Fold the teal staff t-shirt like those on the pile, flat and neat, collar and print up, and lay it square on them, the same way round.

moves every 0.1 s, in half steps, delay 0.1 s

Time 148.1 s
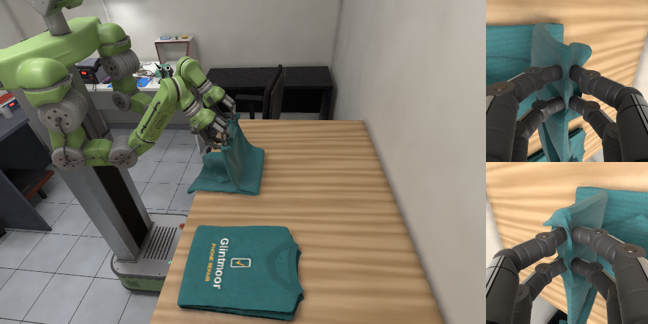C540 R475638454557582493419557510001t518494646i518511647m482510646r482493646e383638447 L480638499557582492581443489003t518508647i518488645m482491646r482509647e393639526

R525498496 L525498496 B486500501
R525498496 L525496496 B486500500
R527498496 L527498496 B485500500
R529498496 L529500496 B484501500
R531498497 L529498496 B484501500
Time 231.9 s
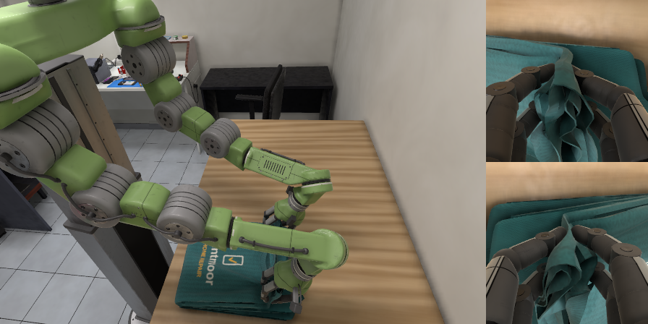C540 R509680335453588505412453509001t518494646i518511649m482514649r482495646e465603343 L514680385454589505588547491002t518502646i518484648m482486648r482505646e478609420

hold
L498498502
hold
hold
hold
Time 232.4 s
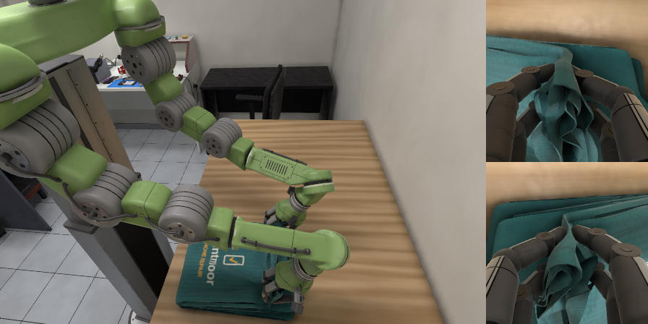C540 R510680335454588505412453509001t518494646i518511649m482514649r482495646e465603343 L515680385453588505588547491002t518502646i518484648m482486648r482505646e478609420

hold
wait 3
Rt500529481i500452464m500453466r500541470 L498500502500500498500t500470480i500546469m500544469r500460470
Rt500517489i500465477m500465478r500527482 Lt500483488i500534480m500532480r500474482
Rt500493498i500496493m500494493r500497497 Lt500509498i500507494m500505494r500503497
R500498500498500498500t500475501i500519497m500516497r500475501 L500498502500500498500t500524500i500486498m500484499r500526501
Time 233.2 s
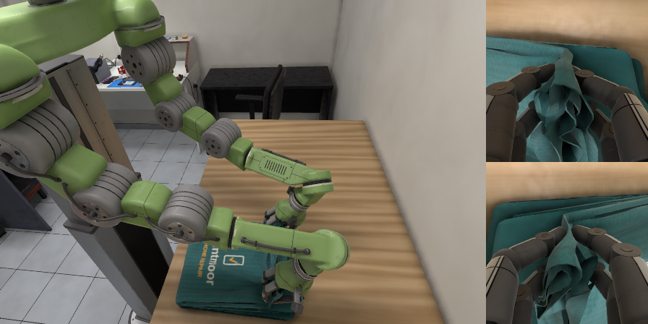C540 R510680335454588505412453509002t518493645i518511648m482514648r482494645e465603343 L515680385454589505588546491003t518505646i518485647m482486647r482506645e477610420

R500498500499500496500t500472501i500524498m500520498r500471501 Lt500529500i500480499m500479499r500530501
R498498502t500475501i500527500m500523500r500470501 L500498500499500496500t500528500i500476501m500476501r500530501
R498498502499500496500t500491500i500512500m500512500r500486500 L498496500499500494500t500513500i500489501m500489500r500513500
R498498502499500494500t500499500i500503500m500503500r500497500 L498496502499500494500t500504500i500497500m500497500r500502500
R498498502499500492500i500497500m500496500r500504500 L500500502499500494500i500503500m500503500r500497500
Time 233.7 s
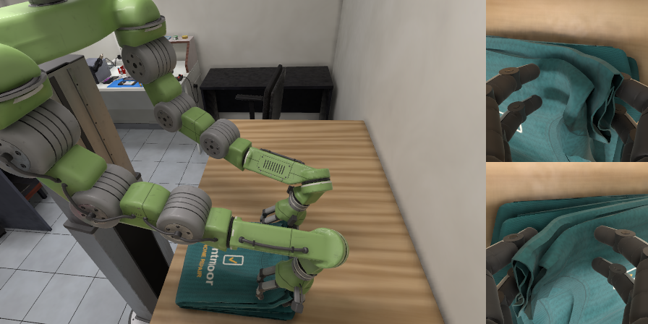C540 R510680335457590504410457509053t518465646i518535646m482535646r482464646e463605343 L515680385457590504590543491054t518535646i518465647m482465646r482536646e475611421

R500498500499500492500t500512498i500482497m500481497r500519497 L502498500499500494500t500489498i500517496m500517496r500483497
R502498500499500494500t500522494i500468490m500468490r500532490 L502498500499500494500t500480495i500529491m500529491r500471492
R502498500501500494500t500521494m500471490r500529490 L502498500499500494500t500478494i500530490m500530490r500471490
R504496501501500494500t500512498i500485496m500485496r500515496 L502498500499500494500t500487498i500515497m500515497r500484496
R502496500499500494500t500502502i500499503m500497502r500502502 L504498503499500492500t500496501i500502502m500503502r500497501
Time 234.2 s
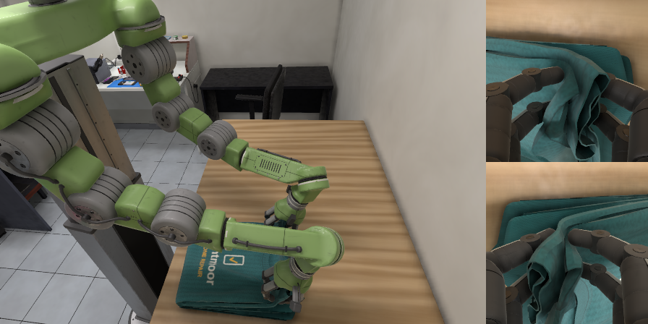C540 R512680335463593504408463509004t518486641i518507639m482511640r482489640e460607344 L516680385463593504592538490006t518514641i518492639m482490640r482511640e473612422

R504498501499500492500t500498503i500504505m500500503r500499504 L506498501499500492500t500501503i500497504m500500503r500501503
R504498501499500492500t500498502i500505504m500500502r500499503 L506498501499500494500i500497503m500499502r500501502
R506498499499500494500t500499502i500504503m500501502r500499502 L506498501499500494500t500501502i500497503m500498502r500502502
R508498499499500494500t500499501i500503502m500501501r500499501 L506498501499500492500i500497502m500498502
R508498501499500494500t500499501i500503502m500501501r500499501 L506498501499500492500t500501501m500498502r500501501
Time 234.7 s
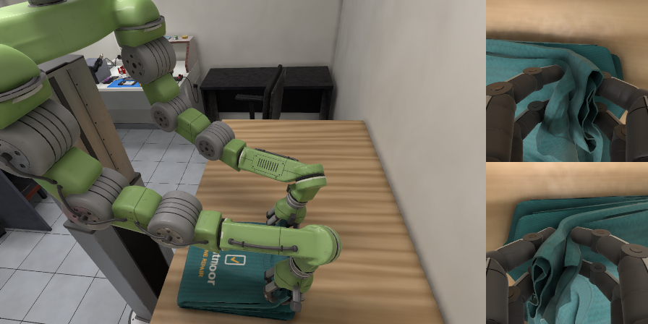C540 R514680334469595503406469509012t518484645i518512645m482513645r482486645e458609344 L519680385469595503595531490013t518516645i518487645m482487644r482515645e472614422

R506496501499500492500 L508496499499500494500i500498501
R506496499499500492500m500501501r500499501 L508496499499500494500m500499501r500501501
R506498499499500494500 L508498499499500494500i500499501
Ri500501500r500499500 L504498501501500496500
R502498502500500498500
